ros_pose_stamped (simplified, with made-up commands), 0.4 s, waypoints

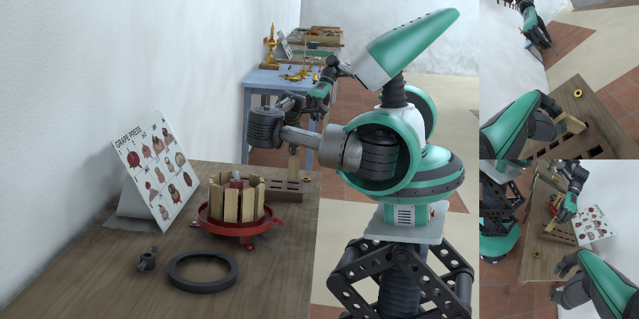R 408 -564 211, 0 -1 -100, 26 97 -1, 28, tips 15 26 125, 23 69 125, 6 68 125, -10 40 66, -21 39 60. L 401 -251 158, 0 0 -100, -30 95 0, 7, tips 16 -39 125, 21 -62 126, 4 -61 126, -10 -40 67, -22 -39 60. Base. Camera -129 1407 697, 38 -87 -32, -91 -42 4
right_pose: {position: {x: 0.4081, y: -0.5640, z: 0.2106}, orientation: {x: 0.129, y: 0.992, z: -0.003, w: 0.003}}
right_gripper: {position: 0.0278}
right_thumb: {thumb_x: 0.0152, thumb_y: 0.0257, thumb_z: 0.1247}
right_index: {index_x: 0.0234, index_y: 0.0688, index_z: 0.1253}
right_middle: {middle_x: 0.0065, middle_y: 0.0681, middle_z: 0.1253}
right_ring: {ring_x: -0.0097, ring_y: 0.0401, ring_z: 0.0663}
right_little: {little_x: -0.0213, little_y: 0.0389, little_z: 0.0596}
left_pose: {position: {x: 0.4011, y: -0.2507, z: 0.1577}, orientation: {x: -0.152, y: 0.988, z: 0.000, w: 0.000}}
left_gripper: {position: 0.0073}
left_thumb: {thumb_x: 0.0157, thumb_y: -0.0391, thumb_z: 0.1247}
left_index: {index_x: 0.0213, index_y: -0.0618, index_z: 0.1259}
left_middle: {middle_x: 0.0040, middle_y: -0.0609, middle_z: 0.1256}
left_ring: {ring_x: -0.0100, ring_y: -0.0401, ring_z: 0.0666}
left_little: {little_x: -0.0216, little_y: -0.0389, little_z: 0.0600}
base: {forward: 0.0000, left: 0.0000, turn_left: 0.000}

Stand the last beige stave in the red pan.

right_pose: {position: {x: 0.4085, y: -0.5637, z: 0.2106}, orientation: {x: 0.129, y: 0.992, z: -0.004, w: 0.003}}
right_gripper: {position: 0.0279}
right_thumb: {thumb_x: 0.0154, thumb_y: 0.0260, thumb_z: 0.1247}
right_index: {index_x: 0.0231, index_y: 0.0692, index_z: 0.1254}
right_ring: {ring_x: -0.0097, ring_y: 0.0409, ring_z: 0.0659}
right_little: {little_x: -0.0210, little_y: 0.0389, little_z: 0.0589}
left_pose: {position: {x: 0.4392, y: -0.0950, z: 0.1801}, orientation: {x: -0.134, y: 0.991, z: 0.003, w: 0.000}}
left_gripper: {position: 0.0000}
left_thumb: {thumb_x: 0.0152, thumb_y: -0.0516, thumb_z: 0.1205}
left_index: {index_x: 0.0212, index_y: -0.0555, index_z: 0.1242}
left_middle: {middle_x: 0.0043, middle_y: -0.0555, middle_z: 0.1234}
left_ring: {ring_x: -0.0100, ring_y: -0.0409, ring_z: 0.0662}
left_little: {little_x: -0.0214, little_y: -0.0389, little_z: 0.0600}
